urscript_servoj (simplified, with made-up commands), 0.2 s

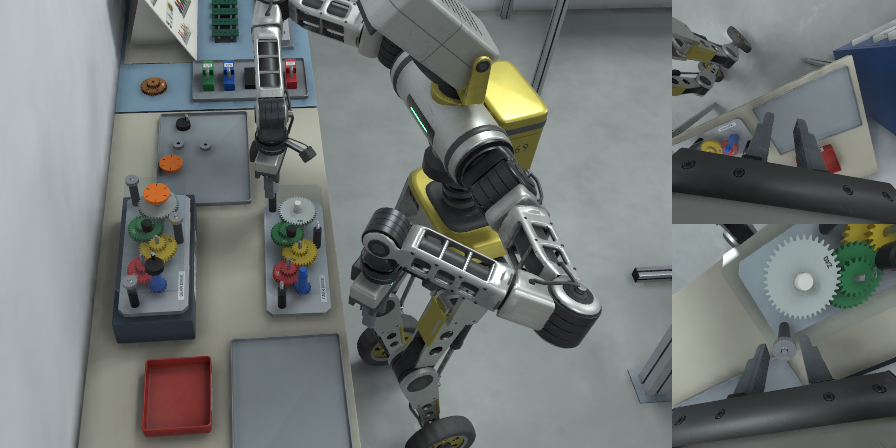R joints 98 48 -113 123 -95 72 -73, 354 -170 944, 0 0 -100, 52 85 0, 38. L joints 135 77 -116 122 -72 100 -9, 333 325 1121, 0 0 -100, 80 59 0, 26. Torso joints 465. Base. Camera 726 1016 2261, -27 -60 -76, -93 36 5
right: servoj([1.7101, 0.8320, -1.9746, 2.1456, -1.6583, 1.2653, -1.2812])
right: rq_move(167)
left: servoj([2.3631, 1.3387, -2.0310, 2.1257, -1.2641, 1.7475, -0.1608])
left: rq_move(195)
set_torso([0.465])
set_base([0.000, 0.000, 0.0000])

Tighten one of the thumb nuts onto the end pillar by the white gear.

right: servoj([1.7067, 0.8323, -1.9714, 2.1448, -1.6585, 1.2669, -1.6863])
right: rq_move(165)
